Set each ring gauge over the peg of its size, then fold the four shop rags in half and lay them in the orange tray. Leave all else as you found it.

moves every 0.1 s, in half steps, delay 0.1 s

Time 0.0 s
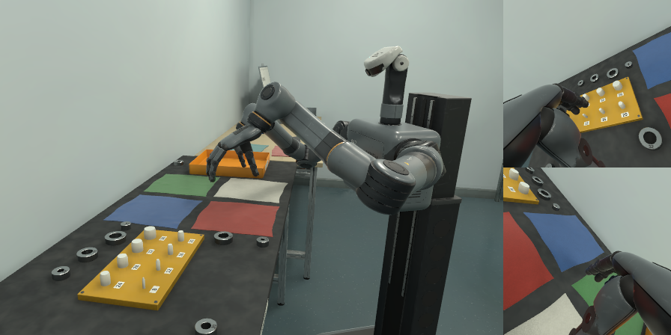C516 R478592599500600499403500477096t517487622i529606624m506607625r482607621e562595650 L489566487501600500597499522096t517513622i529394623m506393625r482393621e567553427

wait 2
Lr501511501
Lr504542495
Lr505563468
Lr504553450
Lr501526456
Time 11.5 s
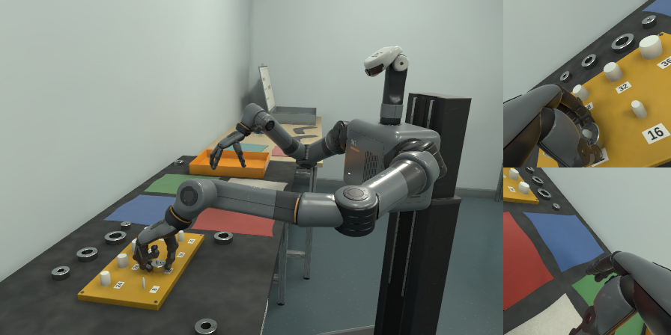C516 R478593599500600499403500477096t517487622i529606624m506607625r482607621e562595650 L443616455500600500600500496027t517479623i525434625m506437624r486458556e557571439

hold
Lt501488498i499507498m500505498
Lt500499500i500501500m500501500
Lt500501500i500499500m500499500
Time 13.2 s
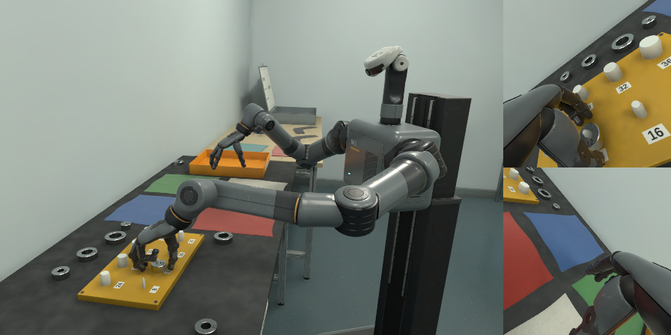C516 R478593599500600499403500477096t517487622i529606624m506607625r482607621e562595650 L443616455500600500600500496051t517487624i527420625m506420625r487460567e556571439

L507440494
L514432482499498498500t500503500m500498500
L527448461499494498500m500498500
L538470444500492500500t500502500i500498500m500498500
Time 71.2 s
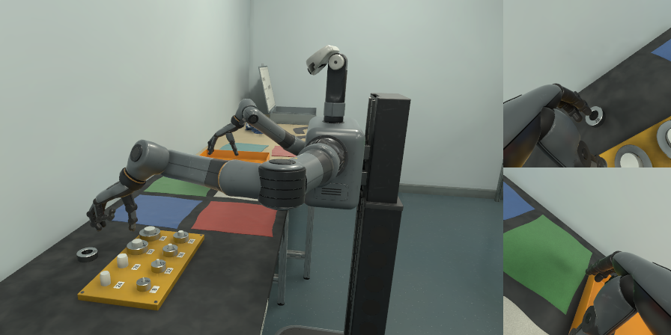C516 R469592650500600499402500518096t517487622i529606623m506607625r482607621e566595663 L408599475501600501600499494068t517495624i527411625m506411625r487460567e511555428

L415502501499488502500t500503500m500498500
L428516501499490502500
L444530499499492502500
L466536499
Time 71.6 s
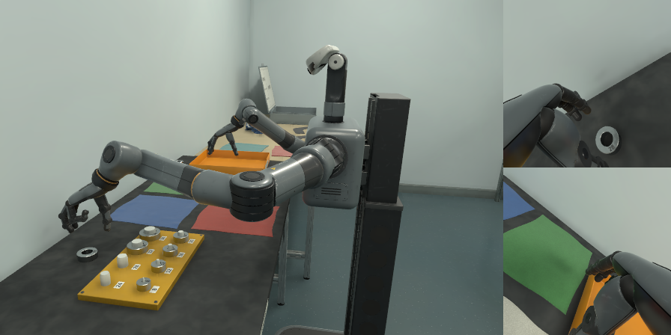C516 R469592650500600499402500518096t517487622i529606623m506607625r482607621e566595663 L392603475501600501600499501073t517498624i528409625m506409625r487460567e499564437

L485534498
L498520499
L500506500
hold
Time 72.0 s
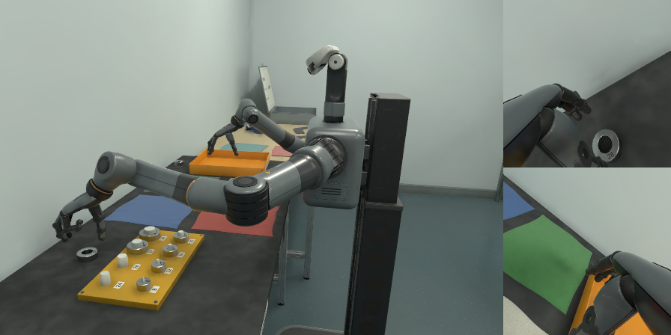C516 R469592650500600499402500518096t517487622i529606623m506607625r482607621e566595663 L390607475500600500600500501073t517498624i528409625m506409625r487460567e498566438

hold
L500516500t500499500
L500532500t500495500i500502500m500502500r500500499
L500538500t500498500i500501500m500501500r500499500
L502538499t500496500i500502500m500502500r500500499
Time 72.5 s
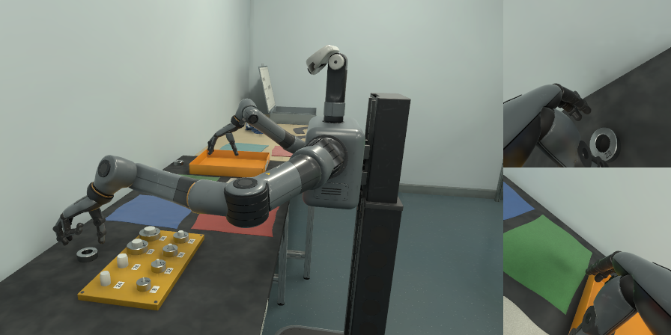C516 R469592650500600499402500518096t517487622i529606623m506607625r482607621e566595663 L390611475500600500600500501072t517497624i528409625m506409625r487460567e498567438

L502538499t500501500r500500501
L500536500
L499522498t500501500
hold
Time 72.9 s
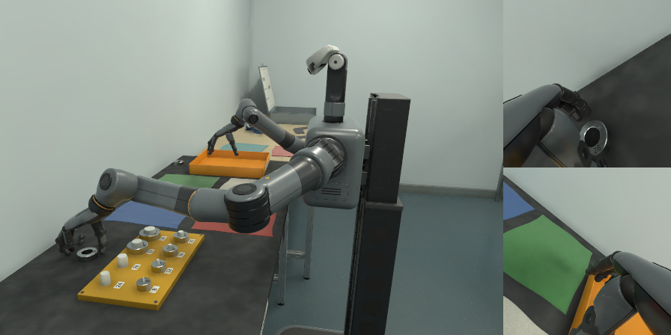C516 R469592650500600499402500518096t517487622i529606623m506607625r482607621e566595663 L390619475500600500600500501068t517495624i527411625m506411625r487460567e498571438

hold
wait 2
Lt500498500i500502500m500503500
Lt500496500i500504500m500505500
Lt500496500i500504500m500505500
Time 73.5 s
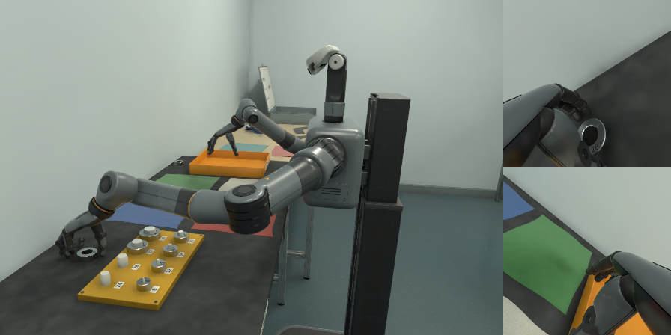C516 R469592650500600499402500518096t517487622i529606623m506607625r482607621e566595663 L390620475500600500600500501068t517495624i527411625m506411625r487460567e498571438

Lt500496500i500505500m500505500
Lt500496500i500505500m500505500
Lt500496500i500505500m500505500
Lt500496500i500505500m500505500
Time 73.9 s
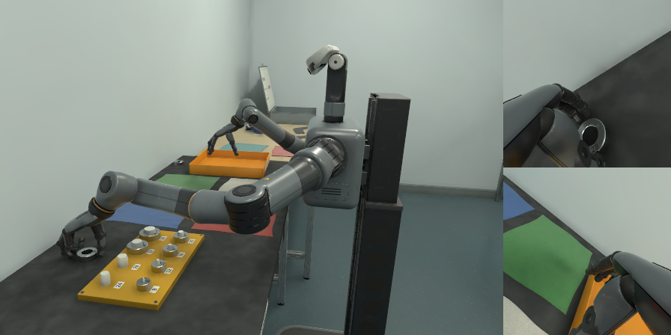C516 R469592650500600499402500518096t517487622i529606623m506607625r482607621e566595663 L390620475500600500600500501055t517490624i527418625m506418625r487460567e498571438

Lt500501500i500505500m500505500
Li500505500m500505500
Li500505500m500505500
Li499505500m500505500
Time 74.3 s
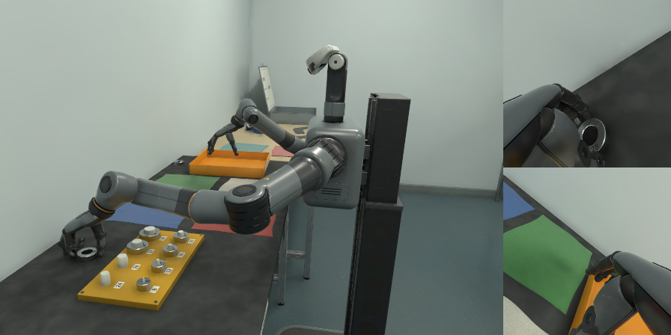C516 R469592650500600499402500518096t517487622i529606623m506607625r482607621e566595663 L390620475500600500600500501050t517490624i526423625m506424625r487460567e498571438

Li499505500m500505500
L501500502i500501500m500505500
Lt500494500i500503499m500502499r500500499
Lt501484499i500506499m500505498r500500497
Lt501475496i499511497m500509496
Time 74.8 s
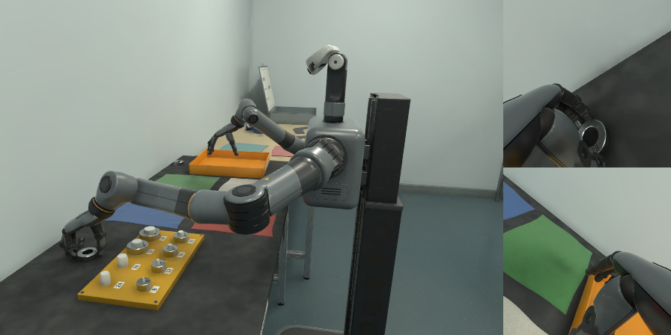C516 R469592650500600499402500518096t517487622i529606623m506607625r482607621e566595663 L390620475499600500600501501047t517491624i526427625m506429625r487460567e498571439

Lt502475496i499512497m500510496r500500497
Lt502474496i499514497m500513496r500500497
Lr500500497
Lr500500497
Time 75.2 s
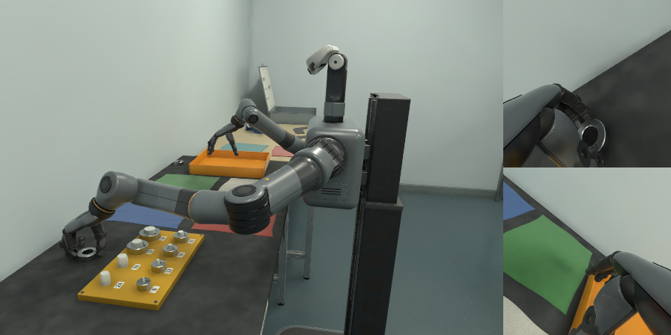C516 R469592650500600499402500518096t517487622i529606623m506607625r482607621e566595663 L390620475500600500600500501043t516488624i526428624m506429624r487460563e498571439

Lr500500497
L500496500t502478497i499511498m500510497
L500484500t502482497i499510498m500508497r500499497
L500464500
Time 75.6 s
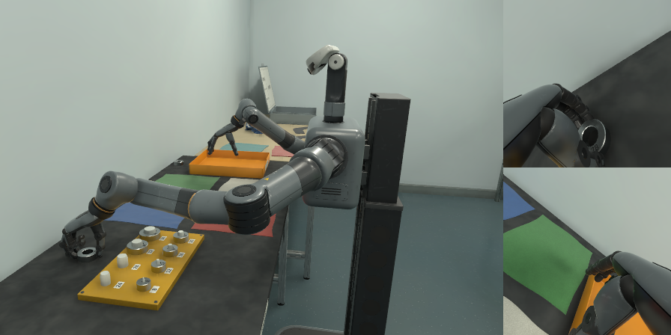C516 R469592650500600499402500518096t517487622i529606623m506607625r482607621e566595663 L390620475500600500600500501043t516488624i526428625m506429624r487460560e498571439

L500444500t503479497i499511498m500510497
L504432499t503476497i499512498m500511497r500499499e500466494
L513430494500502500500t502474496i499513497m500512496
L525438487499504498500r500499499
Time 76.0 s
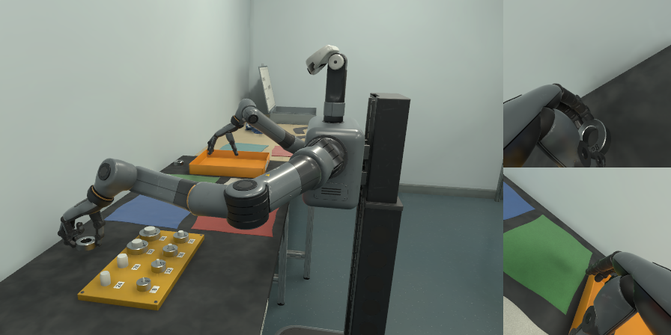C516 R469592650500600499402500518096t517487622i529606623m506607625r482607621e566595663 L390609475499600500600501501043t517488623i526428625m506430624r487458557e498566438

L543460476499506498500i499514497
L555480468500508500500
L561494466500508500500
L563498466500508500500
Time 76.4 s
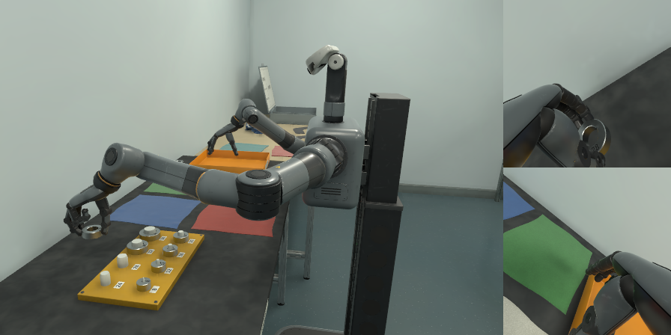C516 R469592650500600499402500518096t517487622i529606623m506607625r482607621e566595663 L398601470500600500600500497043t517488624i526428625m506430625r486457556e506559431

L563498466499510498500
L562498468499510498500
L558500471502508499500
L553504473502508499500
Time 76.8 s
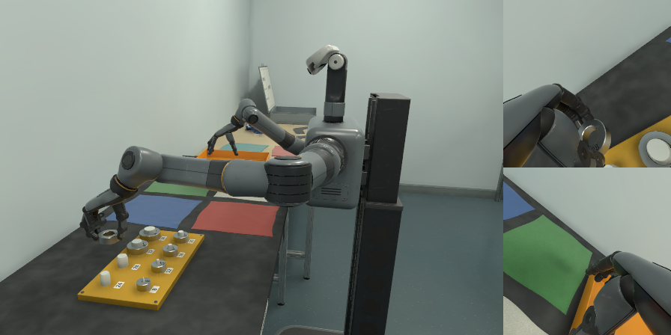C516 R469592650500600499402500518096t517487622i529606623m506607625r482607621e566595663 L412600463500600499600500490043t517488624i526428625m506430625r486457556e520548425

L531512483
L512520492
L501516498499500498500
hold
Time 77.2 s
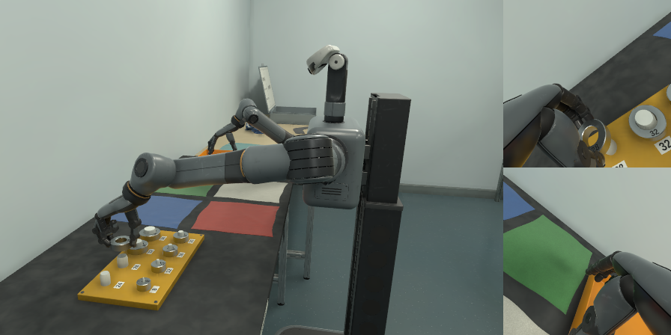C516 R469592650500600499402500518096t517487622i529606623m506607625r482607621e566595663 L419603459499600500599501487043t517488624i526428625m506430625r486457556e527539424

hold
hold
hold
L501506502
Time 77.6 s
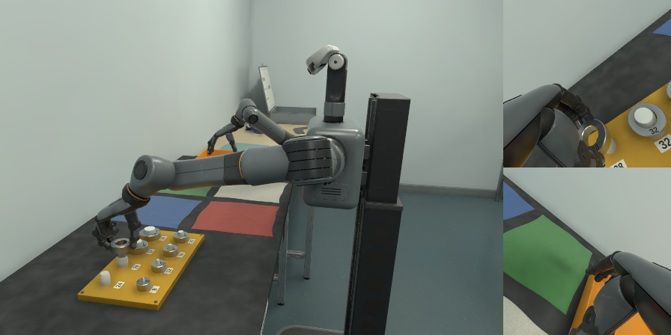C516 R469592650500600499402500518096t517487622i529606623m506607625r482607621e566595663 L419604459500600500599500487043t517488624i526428625m506430625r486457556e527539424

L501514502
L501520502
L500524500
L500526500
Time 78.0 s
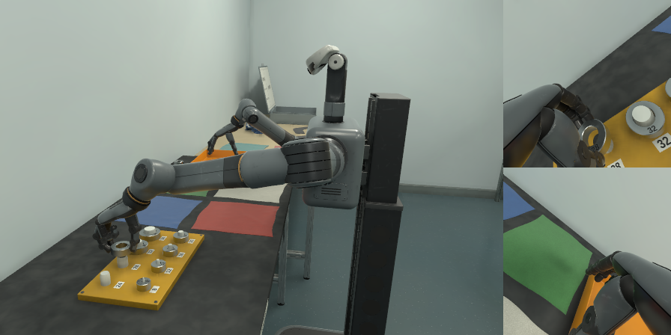C516 R469592650500600499402500518096t517487622i529606623m506607625r482607621e566595663 L419607459500600500599500487043t517488624i526428625m506430625r486457556e526541424

L500526500
L500524500
L500522500500498500500
L501518502
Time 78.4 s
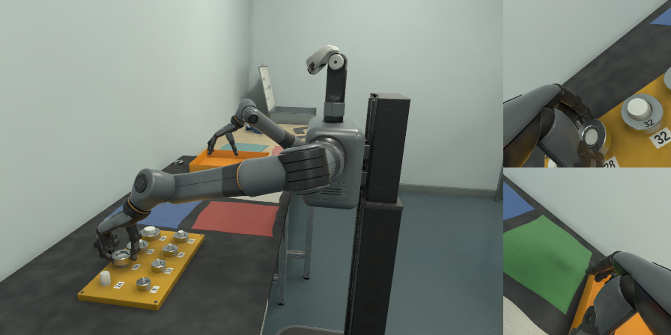C516 R469592650500600499402500518096t517487622i529606623m506607625r482607621e566595663 L419613459500600500599500487043t517488624i526428625m506430625r486457556e526544423

L501512502
hold
L502500499
hold
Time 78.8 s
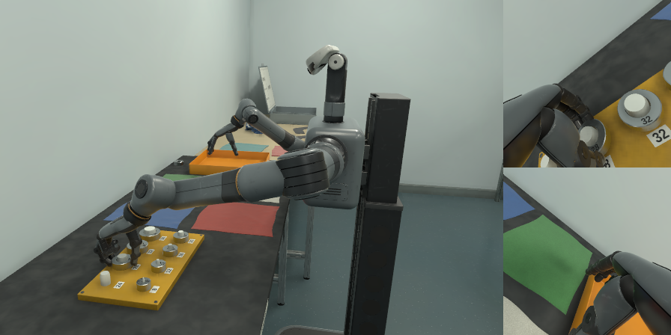C516 R469592650500600499402500518096t517487622i529606623m506607625r482607621e566595663 L419616459500600500599500488043t517488624i526428625m506430625r486457556e525546423

hold
Lt502480498i499510498m500509498
Lt501493499i500504499m500503499
Lt500501500i500499500m500499500
Lt500501500i500499500m500499500
Lt500501500i500498500m500498500
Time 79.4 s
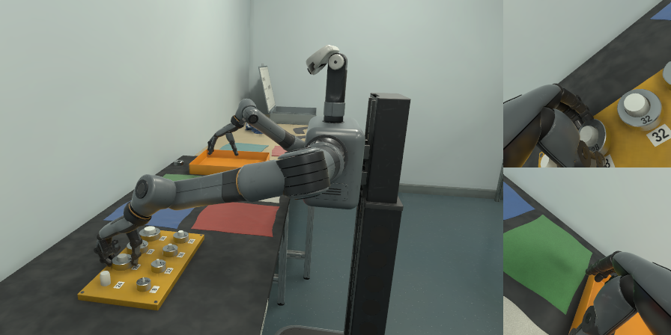C516 R469592650500600499402500518096t517487622i529606623m506607625r482607621e566595663 L419616459500600500599500488045t517489623i526427625m506429625r486457556e525545423

Lt500502500i500498500m500498500
Lt500504500i501493500m500492500r500501502
Lt500508500i501487500m500486500r500501505
Lt500505500i501489500r500501505
Lt500501500i501494500r500501505
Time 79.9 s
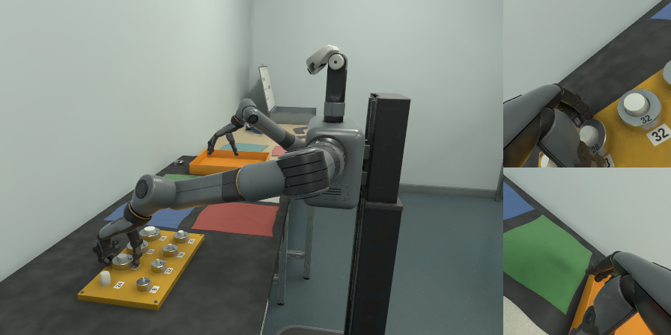C516 R469592650500600499402500518096t517487622i529606623m506607625r482607621e566595663 L419616459500600500599500488058t517494624i527419625m506421625r487458558e525545423

Lt500497500r500501505
Lr500501505
Lt500497500
hold
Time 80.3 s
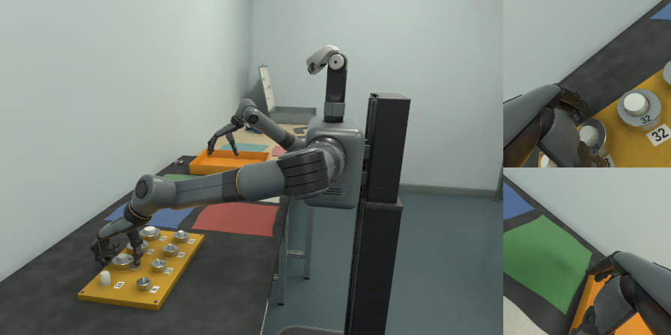C516 R469592650500600499402500518096t517487622i529606623m506607625r482607621e566595663 L419616459500600500599500488065t517494624i527413625m506413625r487460566e525545423

Lt500499500
L500498500
L500482500
L500462500t500501500i500499500m500499500
L503440495
